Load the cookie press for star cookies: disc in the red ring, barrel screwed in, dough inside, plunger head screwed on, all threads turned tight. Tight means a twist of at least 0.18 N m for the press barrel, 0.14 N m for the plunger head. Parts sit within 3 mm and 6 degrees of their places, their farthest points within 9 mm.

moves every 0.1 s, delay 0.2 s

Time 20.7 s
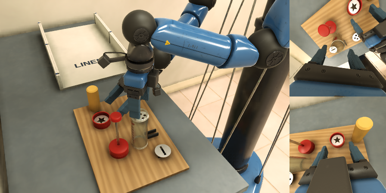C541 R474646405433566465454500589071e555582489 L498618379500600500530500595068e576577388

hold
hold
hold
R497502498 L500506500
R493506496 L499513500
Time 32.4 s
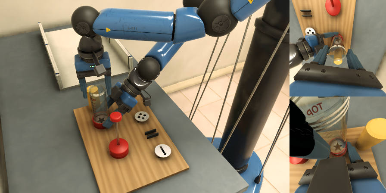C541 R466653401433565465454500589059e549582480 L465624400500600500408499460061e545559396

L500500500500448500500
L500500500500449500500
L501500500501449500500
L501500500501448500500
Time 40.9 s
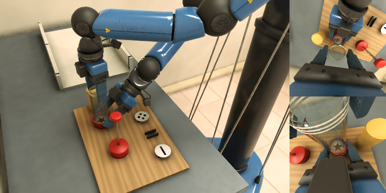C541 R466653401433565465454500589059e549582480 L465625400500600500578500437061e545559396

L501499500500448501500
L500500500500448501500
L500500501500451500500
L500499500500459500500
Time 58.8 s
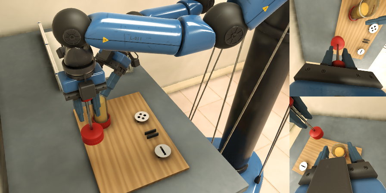C541 R464624399450562439423501564062e554582487 L467607366500600500588500547031e545558381

R501537501493500506500 L499465534500494499500
R500528501495500505500 L498478542500494499500
R500518501497500503468 L497493548500494500500
R500508501 L498507548501494500500
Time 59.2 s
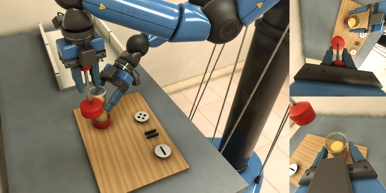C541 R464639399445551434423500564070e554582487 L466593381500600499583500555031e543557387

R500502501 L498513543501495500500
L499513530500496500500
L500509518
L500505508
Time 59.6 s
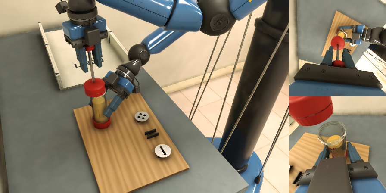C541 R464642399444550434423500564049e553582486 L465597398500600500579500561031e543557395

hold
hold
hold
hold
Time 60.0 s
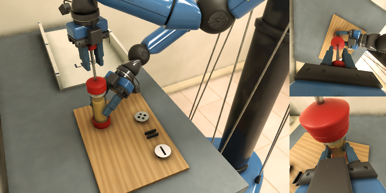C541 R464642399444550434423500564049e553582486 L465599401500600500579500562031e543558396

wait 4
L501502500
L501504499
L500504499501499500500
L500504500
L500504500500500500500
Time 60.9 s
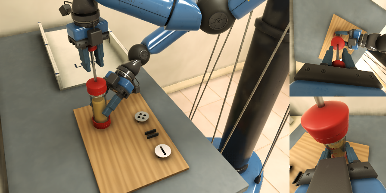C541 R464642399444550434423500564049e553582486 L465600401500600500578500562031e543558396

L501503500
hold
hold
L500501500
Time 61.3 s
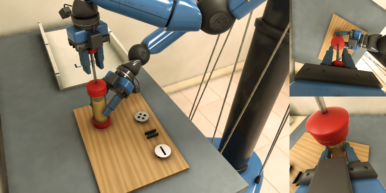C541 R464642399444550434423500564049e553582486 L465602401500600500578500562031e544558396

hold
hold
L500501500500513500500
L500501500500527500500
L501501500500539500500
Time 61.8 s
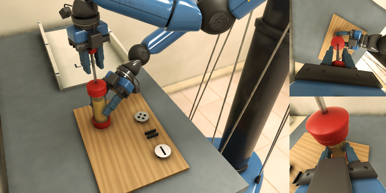C541 R464642399444550434423500564049e553582486 L465602401500600500586500551031e543558396

L501501500500548500500
L500501500500552500500
L500501500501553500500
R500500500500500500500 L501501499501553500500
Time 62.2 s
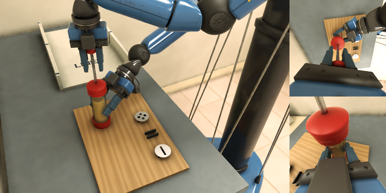C541 R464642399444550434423500564049e553582486 L465602401500600500598500482031e544558396

L501501499500553500500
L500501500500552500500
L500501500500552500500
L500501500500552500500
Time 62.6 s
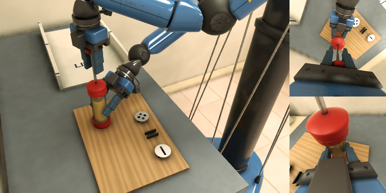C541 R464642399444550434423500564049e553582486 L466602401500600500564500423031e544558396

L500501500500553500500
L500501500500553500500
L500501500500552500500
L500501499500552500500
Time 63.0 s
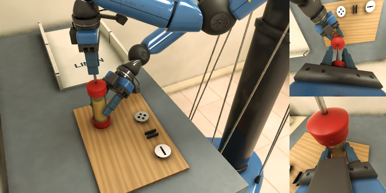C541 R464642399444550434423500564049e553582486 L466602401500600500480500402031e544558396

L500501499500552500500
L500501500500553500500
L500501500500553500500
L500501500500552500500
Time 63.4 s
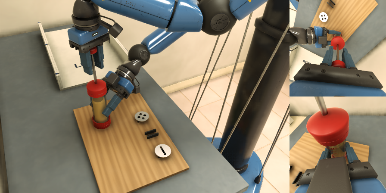C541 R464642399444550434423500564049e553582486 L465602401500600500416500446031e544558396

L500501500500552500500
L500501500500552500500
L500501500500553500500
L500501500500553500500
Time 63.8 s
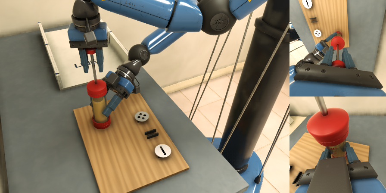C541 R464642399444550434423500564049e553582486 L465602401500600500402500522031e544558396

L500501500500552500500
L500501500500552500500
L501501500500551500500
L501501500500543500500
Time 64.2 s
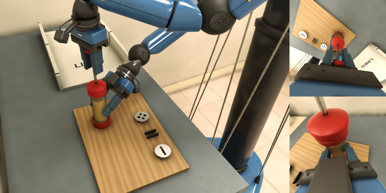C541 R464642399444550434423500564049e553582486 L465602401500600500447500585031e544558396

L500501500500533500500
L500501500500519500500
hold
hold
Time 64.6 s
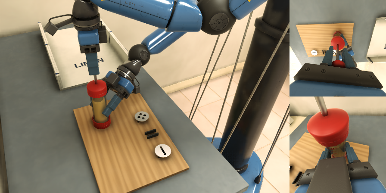C541 R464642399444550434423500564049e553582486 L465602401500600500485500599031e544558396

L500501500500499500512
hold
hold
hold
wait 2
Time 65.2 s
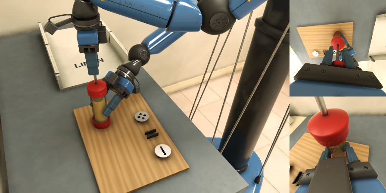C541 R464642399444550433423500564049e553582486 L465602401500600500485500599041e544558396

L500500500500498500500
L501500500500487500500
L500499500500473500500
L500499500500459500500
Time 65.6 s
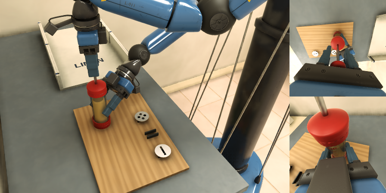C541 R464642399444550433423500564049e553582486 L465603401500600500477500597043e544558396

L500500500500450500500
L500500500500446500500
L500500500500445500500
L500499500500445500500
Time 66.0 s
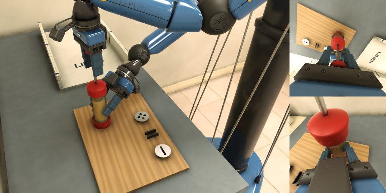C541 R464642399444550434423500564049e553582486 L465603401500600500426500567043e544558396

L501500500500446499500
L501500500500445499500
L500500500500445500500
L500499500499445500500
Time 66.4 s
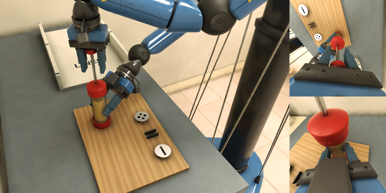C541 R464642399444550434423500564049e553582486 L466603401500600501402500480043e544558396

L500500500500445500500
L500500500500445500500
L500500499500446499500
L500499500500446500500
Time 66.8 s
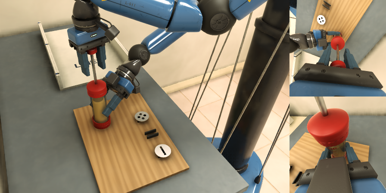C541 R464642399444550433423500564049e553582486 L465603401500600500450500414043e544558396

L500499500500445500500
L500500500500445500500
L500500500500445500500
L501500500500445500500
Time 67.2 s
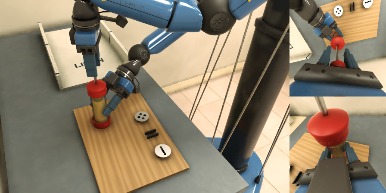C541 R464642399444550433423500564049e553582486 L465602401500600500530500404043e544558396

L500500500500445500500
L500500500500445500500
L500499500500446500500
L500499500500446500500
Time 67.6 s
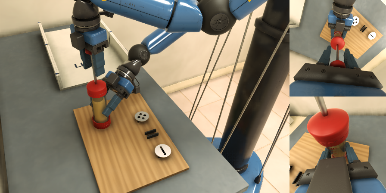C541 R464642399444550434423500564049e553582486 L465603401500600500586500449043e544558396

L500500500500445500500
L500500500500445500500
L501500500500446500500
L500500500500455500500
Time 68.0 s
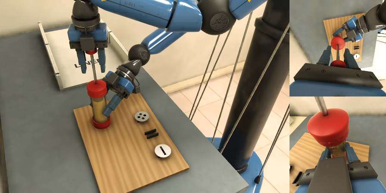C541 R464642399444550434423500564049e553582486 L465603401500600500592500539043e544558396

L500500500500466500500
L500499500500481500500
hold
hold
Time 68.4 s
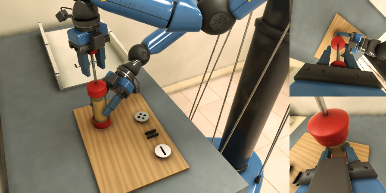C541 R464642399444550434423500564049e553582486 L465603401500600500561500579043e544558396

L500500500500500500478
hold
hold
hold
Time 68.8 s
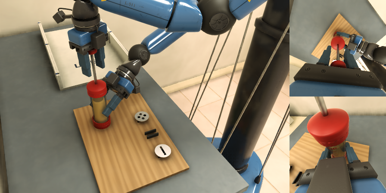C541 R464642399444550434423500564049e553582486 L465603401500600500560500580032e544558396

hold
hold
L500500500500502500500
L500500500500514500500
L500500500500527500500
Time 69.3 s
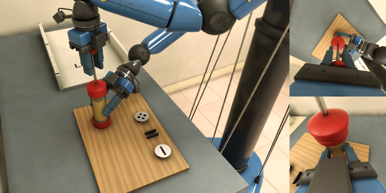C541 R464642399444550434423500564049e553582486 L465603401500600500561500579031e544558396

L500500500500540500500
L500500500500550500500
L500500500500554500500
L501500500500555500500
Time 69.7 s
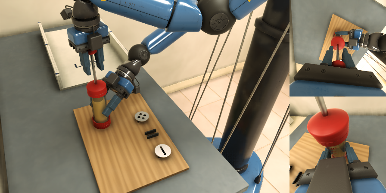C541 R464642399444550434423500564049e553582486 L465603401500600500590500543031e544558396

L501500500500555500500
L500500500500555500500
L500500500500555500500
L500500500500555500500
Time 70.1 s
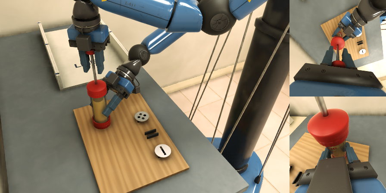C541 R464642399444550433423500564049e553582486 L465603401500600500593500462031e544558396

L500500500500555500500
L500500500500555500500
L501500500500555500500
L501500500500555500500
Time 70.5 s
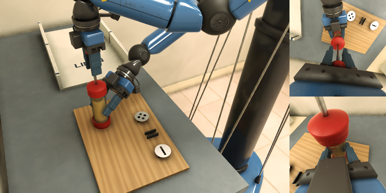C541 R464642399444550434423500564049e553582486 L465603401500600500534500406031e544558396

L500500500500555500500
L500500500500554500500
L500500500500555500500
L500500500500555500500
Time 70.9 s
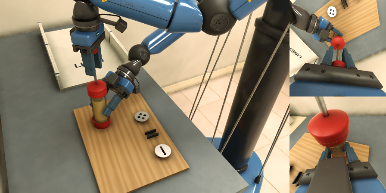C541 R464642399444550434423500564049e553582486 L465603401500600500445500417031e544558396

L500500500500555500500
L500500500500555500500
L501500500500555500500
L501500500500555500500
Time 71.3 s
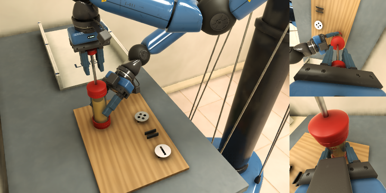C541 R464642399444550434423500564049e553582486 L465603401500600500403500475031e544558396

L500500500500555500500
L500500500500555500500
L500500499500555500500
L500500499500553500500
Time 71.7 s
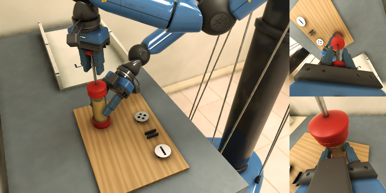C541 R464642399444550434423500564049e553582486 L465603401500600500416500555031e544558396

L500500500500545500500
L500500500500534500500
L500500500500519500500
L501500500500507500500
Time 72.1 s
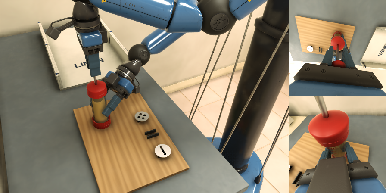C541 R464642399444550434423500564049e553582486 L465603401500600500474500597031e544558396

hold
hold
L500500500500500500512
hold
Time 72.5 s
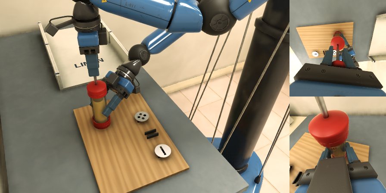C541 R464642399444550434423500564049e553582486 L465603401500600500485500599031e544558396

hold
hold
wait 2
L500499500500497500500
L500499500500486500500
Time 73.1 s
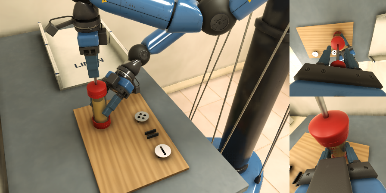C541 R464642399444550433423500564049e553582486 L465603401500600500485500599043e544558396

L500500500500473500500
L500500500500460500500
L500500500500450500500
L500499500500447500500
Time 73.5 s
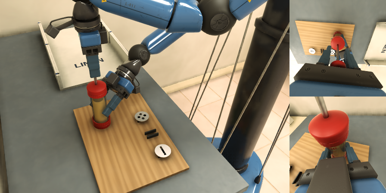C541 R464642399444550433423500564049e553582486 L465603401500600500457500590043e544558396

L501500500500446499500
L501500500500445499500
L500500500500445500500
L500499500500446500500
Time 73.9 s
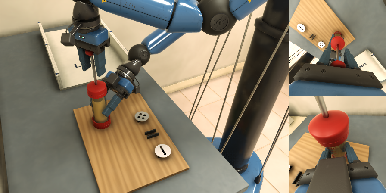C541 R464642399444550433423500564049e553582486 L465603401500600500405500532043e544558396

L500499500500446500500
L500500500500445500500
L500500500500445499500
L500500500500446499500
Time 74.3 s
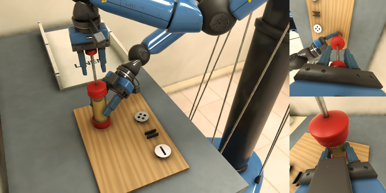C541 R464642399444550433423500564049e553582486 L465603401500600500418500442043e544558396

L500500500499445500500
L501500500499445500500
L500499500500446500500
L500499500500445500500
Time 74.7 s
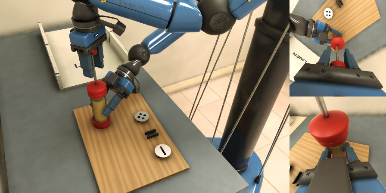C541 R464642399444550433423500564049e553582486 L465603401500600500487500401043e544558396

L500500500500445500500
L500500500500445500500
L500500500500446500500
L500500500500446500500
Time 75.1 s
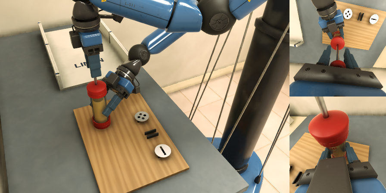C541 R464642399444550434423500564049e553582486 L465603401500600500557500418043e544558396

L501500500500445500500
L501499500500445500500
L500499500500445500500
L500500500500445500500
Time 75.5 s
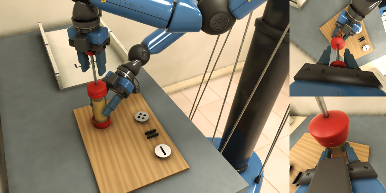C541 R464642399444550433423500564049e553582486 L465603401500600500600500496043e544558396

L500500500500447500500
L500500500500455500500
L500499500500466500500
L500500500500481500500
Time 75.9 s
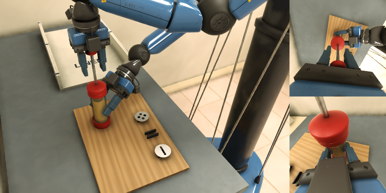C541 R464642399444550433423500564049e553582486 L465603401500600500574500567043e544558396

L500500500
hold
L500499500500500500478
hold
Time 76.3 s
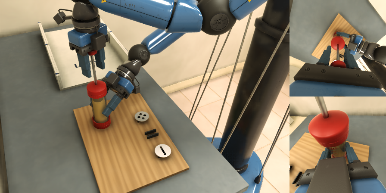C541 R464642399444550433423500564049e553582486 L465603401500600501562499579043e544558396

hold
L501500500
hold
hold
L500500500500502500500
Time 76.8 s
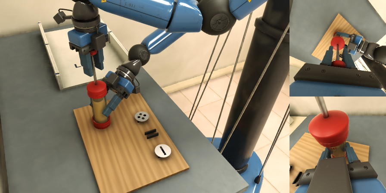C541 R464642399444550434423500564049e553582486 L465603401500600501562500579031e544558396

L500500500500513500500
L500500500500527500500
L500500500500540500500
L500500500500549500500
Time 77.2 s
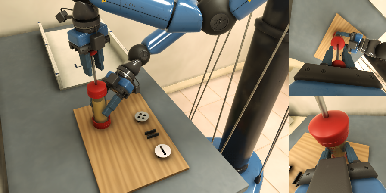C541 R464642399444550434423500564049e553582486 L465603401500600500577500564031e544558396

L500500500500553500500
L500500500500554500500
L500500500500554500500
L500500500500554500500
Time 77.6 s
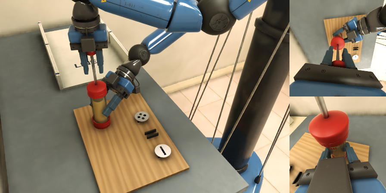C541 R464642399444550433423500564049e553582486 L465603401500600500600500492031e544558396

L500500500500554500500
L501500500500554500500
L501500500500555500500
L500500500500554500500
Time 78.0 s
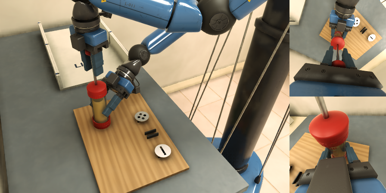C541 R464642399444549433423500564049e553582486 L465603401500600500554500416031e544558396

L500500500500554500500
L500500500500554500500
L501500500500554500500
L501500500500554500500
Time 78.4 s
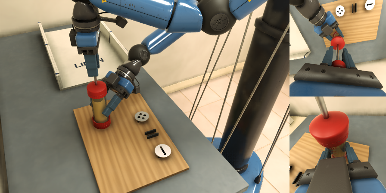C541 R464642399444550433423500564049e553582486 L465603401500600500485500401031e544558396

L500500500500554500500
L500500500500554500500
L500500500500554500500
L501500500500554500500
